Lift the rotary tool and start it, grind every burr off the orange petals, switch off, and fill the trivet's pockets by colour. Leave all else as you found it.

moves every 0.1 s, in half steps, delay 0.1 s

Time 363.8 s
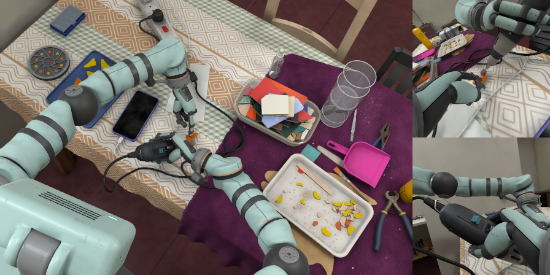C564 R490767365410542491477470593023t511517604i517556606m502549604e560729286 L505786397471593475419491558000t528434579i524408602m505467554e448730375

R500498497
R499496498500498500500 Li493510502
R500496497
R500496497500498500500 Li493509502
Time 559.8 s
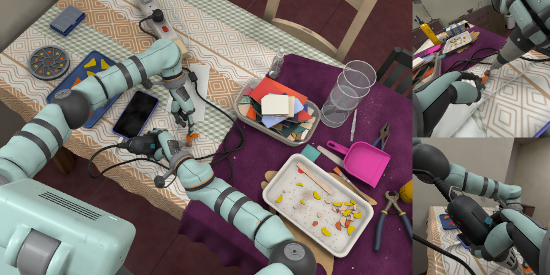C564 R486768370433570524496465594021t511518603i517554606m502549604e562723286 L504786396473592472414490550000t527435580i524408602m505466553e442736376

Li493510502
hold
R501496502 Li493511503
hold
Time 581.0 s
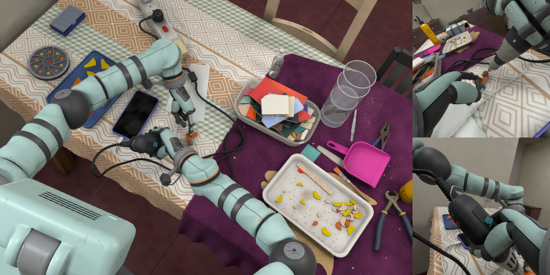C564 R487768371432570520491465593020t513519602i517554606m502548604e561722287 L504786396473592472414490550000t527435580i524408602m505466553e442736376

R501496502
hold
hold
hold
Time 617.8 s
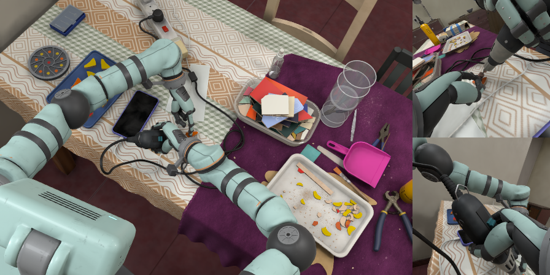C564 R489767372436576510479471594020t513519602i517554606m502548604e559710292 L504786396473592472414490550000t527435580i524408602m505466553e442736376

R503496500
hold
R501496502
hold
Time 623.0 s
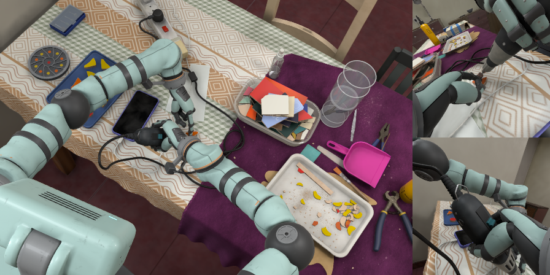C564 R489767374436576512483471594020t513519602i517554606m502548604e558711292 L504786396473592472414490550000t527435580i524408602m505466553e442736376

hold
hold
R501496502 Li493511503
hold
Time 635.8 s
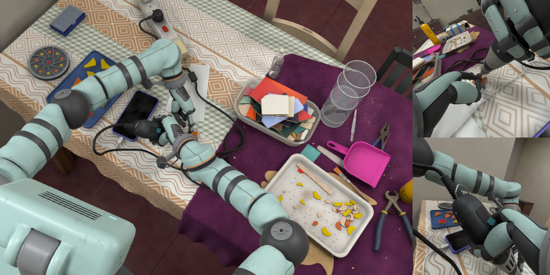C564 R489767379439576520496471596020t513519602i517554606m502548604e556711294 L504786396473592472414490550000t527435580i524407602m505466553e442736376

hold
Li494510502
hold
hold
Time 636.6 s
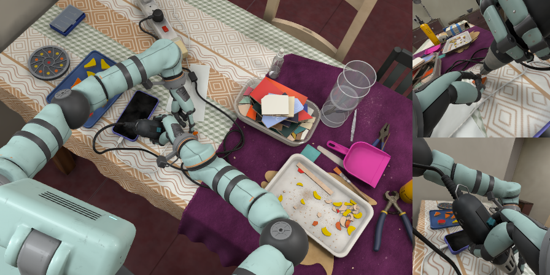C564 R489767380439576521497471596020t514519602i517554606m502548604e556712294 L504786396473592472414490550000t527435580i524407601m505466553e442736376

hold
R501496502 Li493512504
Li493513504
hold
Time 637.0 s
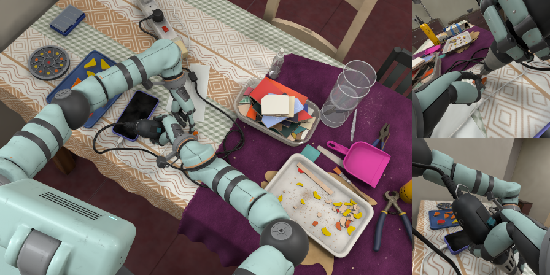C564 R489767380439576521497471596020t514519602i517554606m502548604e556712294 L504786396473592472414490550000t527435580i524408602m505466553e442736376

Li494512503
hold
R500496500500502500500
hold
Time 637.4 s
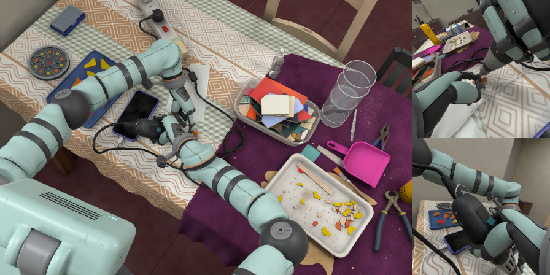C564 R489767380439576521497471596020t514519602i517554606m502548604e555712294 L504786396473592472414490550000t527435580i524408602m505466553e442736376

hold
R503496500
Li493512504
hold
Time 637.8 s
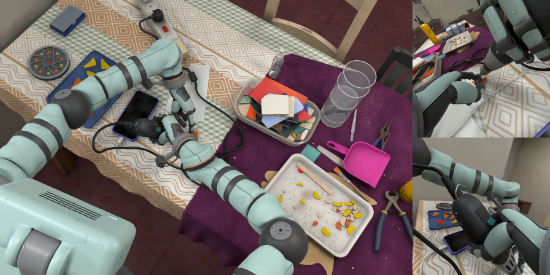C564 R489767380439576522498471596020t513519602i517554606m502548604e555712294 L504786396473592472414490550000t527435580i524408602m505466553e442736376

R500496500
Li494511503
Li494512503
hold
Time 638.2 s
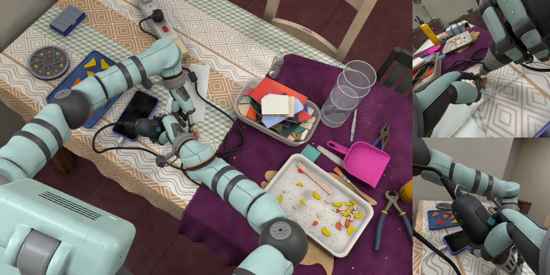C564 R489767380439576522498471596020t513519602i517554606m502548604e555712294 L504786396473592472414490550000t527435580i524407602m505466553e442736376

Li493511503
hold
hold
hold
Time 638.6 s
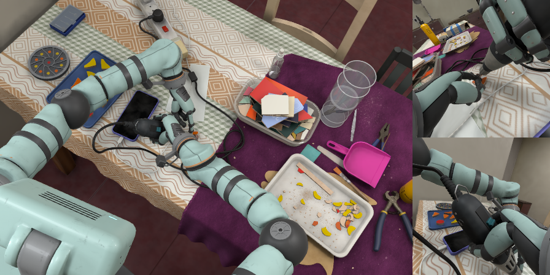C564 R489767380439576522498471596020t513519602i517554606m502548604e555712294 L504786396473592472414490550000t527435580i524408602m505466553e442736376

hold
hold
hold
Li494512503
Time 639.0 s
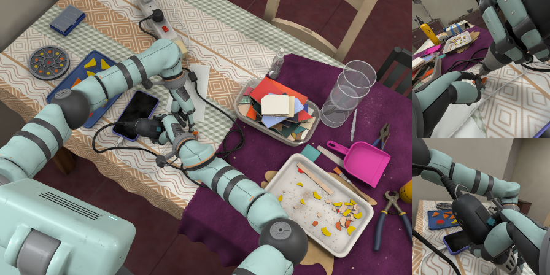C564 R489767380439576522498471596020t513519602i517554606m502548604e555712294 L504786396473592472414490550000t527435580i524408602m505466553e442736376

hold
hold
R501496502
hold
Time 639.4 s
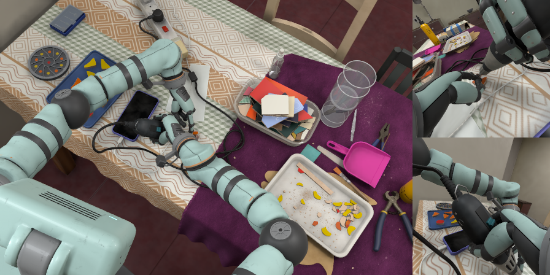C564 R489767380439576522498471596020t513519602i517554606m502548604e555712294 L504786396473592472414490550000t527435580i524408602m505466553e442736376

hold
R502496499500502500500
hold
hold
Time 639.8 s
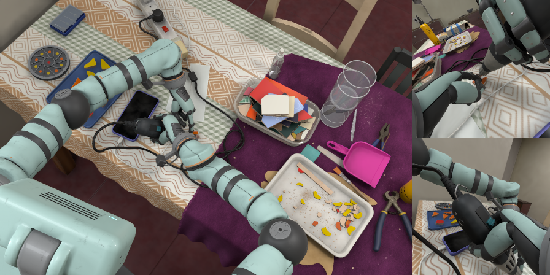C564 R489767380439576522499471596020t513519602i517554606m502548604e555712294 L504786396473592472414490550000t527435580i524408602m505466553e442736376

R501496502
hold
hold
hold
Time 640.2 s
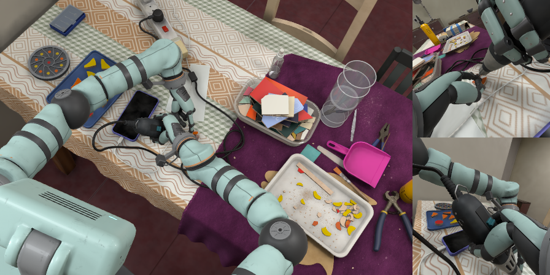C564 R489767381439576522499471596020t513519602i517554606m502548604e555712294 L504786396473592472414490550000t527435580i524408602m505466553e442736376

Li493511502
hold
hold
hold
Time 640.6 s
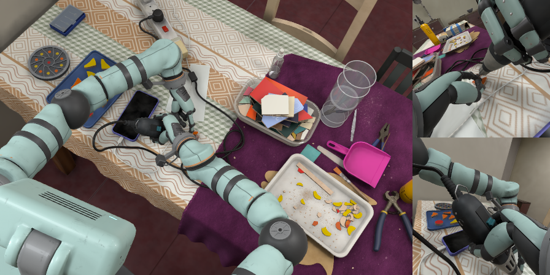C564 R489767381439576522499471596020t513519602i517554606m502548604e555712294 L504786396473592472414490550000t527435580i524408601m505466553e442736376

hold
Li493511503
hold
Li493511504
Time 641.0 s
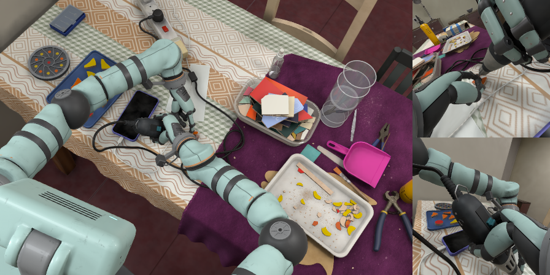C564 R489767381439576522499471596020t513519602i517554606m502548604e555712294 L504786396473592472414490550000t527435580i524408601m505466553e442736376

hold
hold
Li493512504
hold
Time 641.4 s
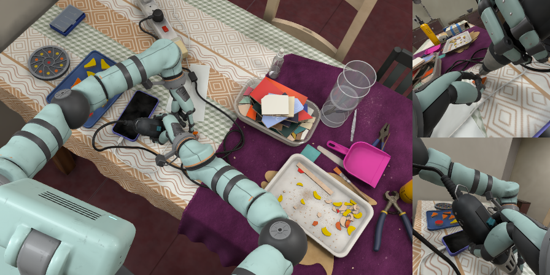C564 R489767381439576522499471596020t513519602i517554606m502548604e555712294 L504786396473592472414490550000t527435580i524407602m505466553e442736376

R502496499500498500500
hold
hold
R503496497
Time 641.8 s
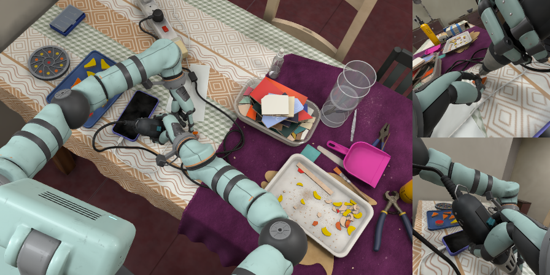C564 R489767381439576522498471596020t513519602i517554606m502548604e555712294 L504786396473592472414490550000t527435580i524408602m505466553e442736376

R503496497502496499500
R503496495502492499500 Li494512503
R505496490499490498500
R504496492
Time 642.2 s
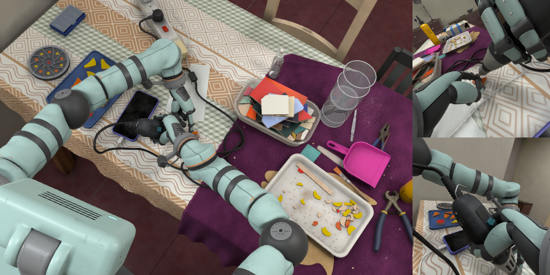C564 R489767380439576521496470595020t513519602i517554606m502548604e556712294 L504786396473592472414490550000t527435580i524408602m505466553e442736376

R502496496500496500500 Li493511502
R502496499
R503496500500500500500
Li493512503
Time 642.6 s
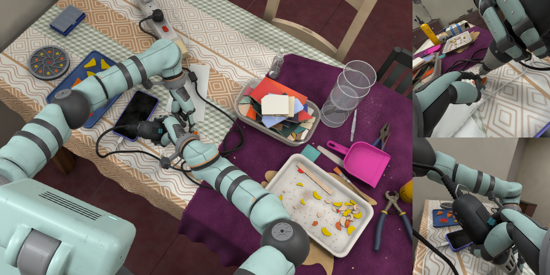C564 R490768379438576518492471595020t513519602i517554606m502548604e556712294 L504786396473592472414490550000t527435580i524408602m505466553e442736376

R500496500 Li493513503
hold
hold
hold
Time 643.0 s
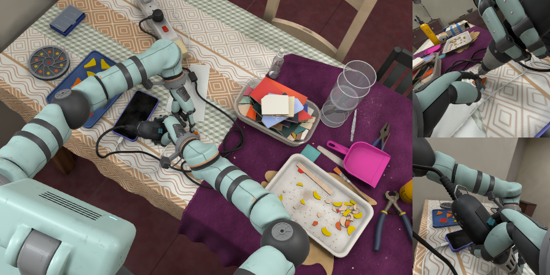C564 R490768379438576518493471595020t513519602i517554606m502548604e556712294 L504786396473592472414490550000t527435580i524408601m505466553e442736376

R501496502500502500500 Li494513504
hold
hold
R500496500 Li493512504
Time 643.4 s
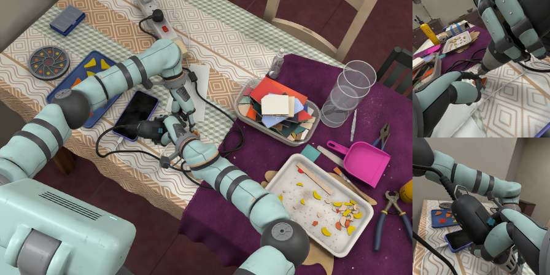C564 R490768379438576519494471596020t513519602i517554606m502548604e556712294 L504786396473592472414490550000t527435580i524408602m505466553e442736376

hold
hold
Li493511503
R501496502
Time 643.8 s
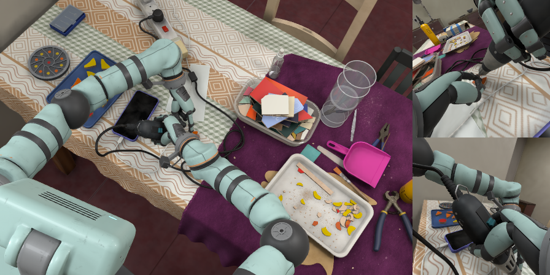C564 R490768379438576519494471596020t513519602i517554606m502548604e556712294 L504786396473592472414490550000t527435580i524408602m505466553e442736376

R501496502500502500500
Li494510503
hold
hold
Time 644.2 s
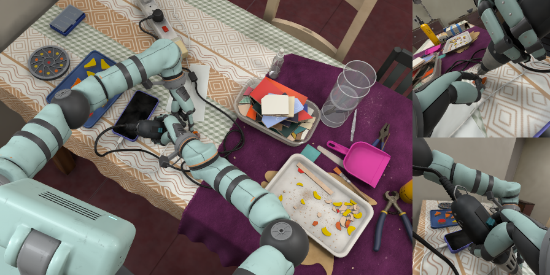C564 R490768380438576520495471596020t513519602i517554606m502548604e556712294 L504786396473592472414490550000t527435580i524408602m505466553e442736376

hold
R501496502 Li493509502
R501496502500502500500
Li493510502
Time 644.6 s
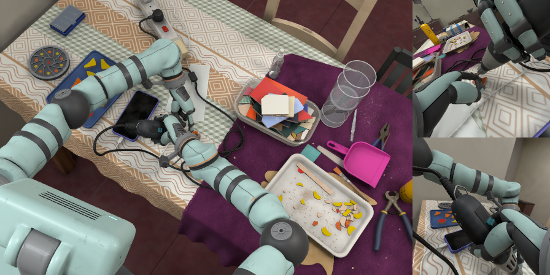C564 R490768380439576520495471596020t513519602i517554606m502548604e556712294 L504786396473592472414490550000t527435580i524408602m505466553e442736376

hold
Li493511503
hold
R501496502500502500500 Li493512503
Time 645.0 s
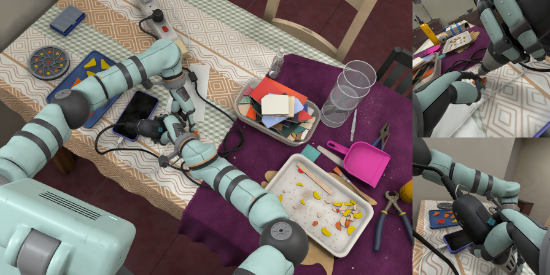C564 R490768380439576520496471596020t513519602i517554606m502548604e556712294 L504786396473592472414490550000t527435580i524407601m505466553e442736376

R500496503
R498496501500502500500
R501496502 Li493512504
hold
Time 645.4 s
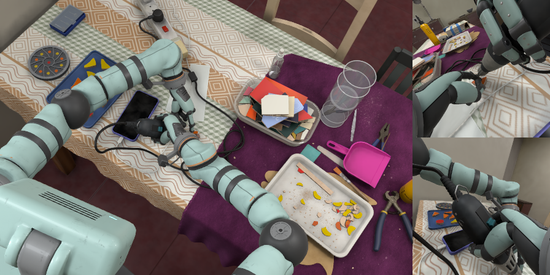C564 R490768380439576521497471596020t513519602i517554606m502548604e555712294 L504786396473592472414490550000t527435580i524408601m505466553e442736376

R500496500500502497500
R500496500
R500496500500500500500
hold
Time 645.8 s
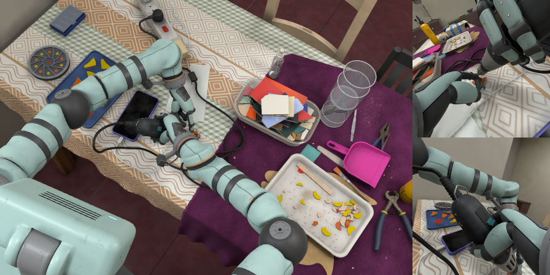C564 R490768381440577522498471596020t513519602i517554606m502548604e555712294 L504786396473592472414490550000t527435580i524407602m505466553e442736376

hold
hold
hold
Li493512503
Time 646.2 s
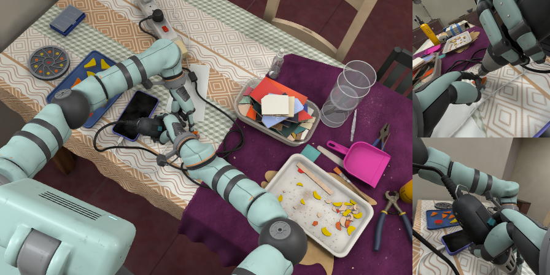C564 R490768381439576522498471596020t513519602i517554606m502548604e555712294 L504786396473592472414490550000t527435580i524408602m505466553e442736376

hold
hold
hold
hold
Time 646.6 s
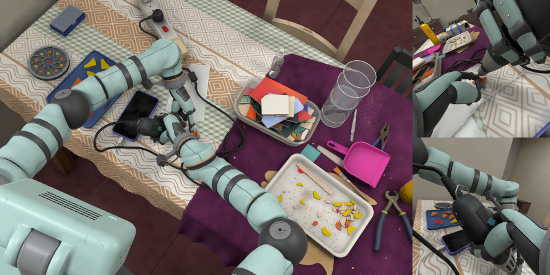C564 R490768381439576522498471596020t513519602i517554606m502548604e555712294 L504786396473592472414490550000t527435580i524408602m505466553e442736376

hold
hold
hold
hold
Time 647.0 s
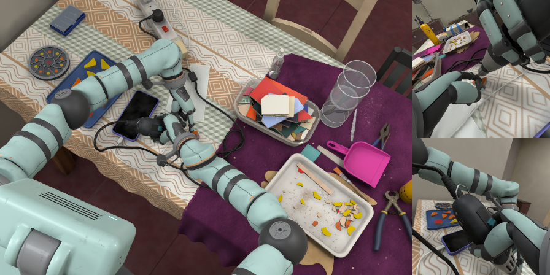C564 R490768381439576522498471596020t513519602i517554606m502548604e555712294 L504786396473592472414490550000t527435580i524408602m505466553e442736376

hold
hold
hold
hold
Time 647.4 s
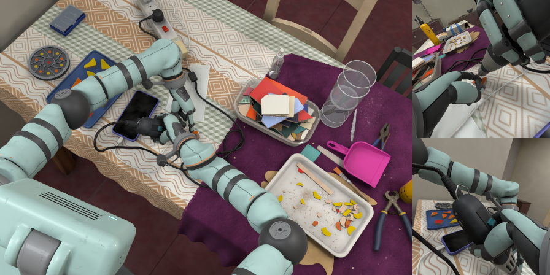C564 R490768381439576522498471596020t513519602i517554606m502548604e555712294 L504786396473592472414490550000t527435580i524408602m505466553e442736376

hold
hold
hold
hold
